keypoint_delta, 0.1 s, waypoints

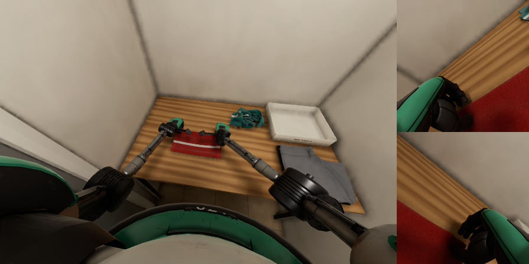R 118 668 488, 2 98 20, 17 -20 97, 24, tips 15 27 124, 21 66 125, 4 66 125, -13 66 122, -27 69 109. L -115 671 529, 3 98 19, -16 20 -97, 24, tips 15 -27 125, 21 -66 126, 4 -66 125, -13 -67 121, -28 -69 109. Base. Head 9 52. Camera 709, 0 80 60, 100 0 0

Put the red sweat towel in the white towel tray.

R500490499499502494501498510t500495500i500505500m500505500r500505500l500505500 L500490499499502494501498510t500505500i500495500m500495500r500495500l500495500 B500500500 E500498
